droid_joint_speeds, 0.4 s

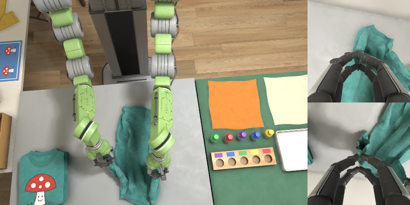R joints -9 8 39 69 143 116 44, 622 -105 104, 34 8 -94, -29 96 -2, 0, tips 18 -4 148, 18 11 148, -18 5 147, -18 -4 147. L joints -7 18 45 41 35 -102 133, 689 108 112, 35 -10 -93, 5 -99 12, 0, tips 19 2 147, 18 -7 148, -18 -9 148, -18 7 148. Torso joints 708. Base. Camera 739 90 1179, -32 3 -95, 10 100 0

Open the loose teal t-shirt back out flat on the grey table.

[0.13, 0.17, -0.05, -0.14, 0.05, -0.05, -0.10, 1.00, 0.000, 0.000, 0.000, 0.000, 0.000, 0.000, 0.000, 0.000, 0.000, 0.000, 0.000, 0.000, 0.20, -0.01, 0.13, -0.02, 0.16, -0.18, -0.04, 1.00, 0.000, 0.000, 0.000, 0.000, 0.000, 0.000, 0.000, 0.000, 0.000, 0.000, 0.000, 0.000, 0.000, 0.000, 0.000, 0.000]
